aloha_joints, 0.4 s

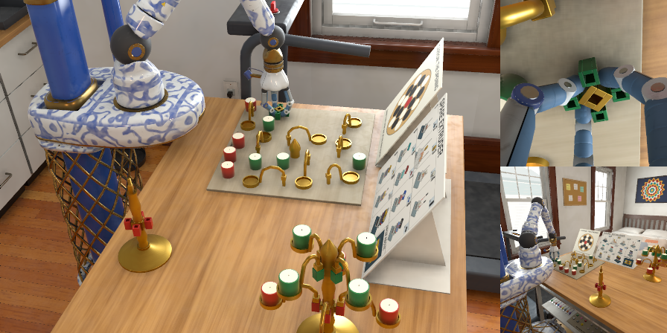R joints -40 42 -10 116 17 24 -31, 409 215 27, 0 0 -100, 66 75 0, 20, tips 0 -7 146, 20 12 146, -21 12 146. Torso joints 575. Base. Camera 833 -1457 1050, -24 78 -58, 97 25 -6
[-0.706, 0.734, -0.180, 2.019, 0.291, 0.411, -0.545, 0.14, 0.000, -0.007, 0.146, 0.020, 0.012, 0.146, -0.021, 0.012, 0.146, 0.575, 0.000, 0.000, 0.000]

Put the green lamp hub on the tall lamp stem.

[-0.710, 0.718, -0.185, 2.023, 0.287, 0.423, -0.542, 0.02, 0.000, 0.005, 0.139, 0.003, 0.002, 0.138, -0.004, 0.002, 0.138, 0.575, 0.000, 0.000, 0.000]
